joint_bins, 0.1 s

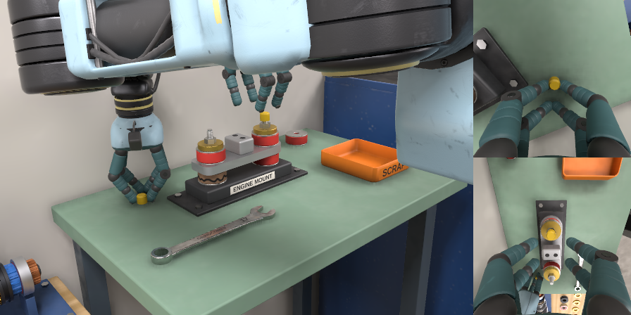R joints 111 18 -111 86 -69 78 62, 491 -42 152, 0 0 -100, -100 0 0, 41, tips 19 -28 131, 19 29 131, -19 29 131, -19 -29 131. L joints 81 25 -95 67 -94 79 102, 570 146 15, 0 0 -100, 51 86 0, 12, tips 19 17 131, 19 -11 131, -19 -6 131, -19 7 131. Torso joints 700. Base. Camera -119 495 346, 73 -59 -35, -64 -77 -4

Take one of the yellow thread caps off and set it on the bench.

128 128 128 128 128 128 128 93 128 128 128 128 128 128 128 128 128 128 128 128 128 128 128 128 128 128 128 0 128 128 128 128 128 128 128 128 128 128 128 128 128 128 128 128
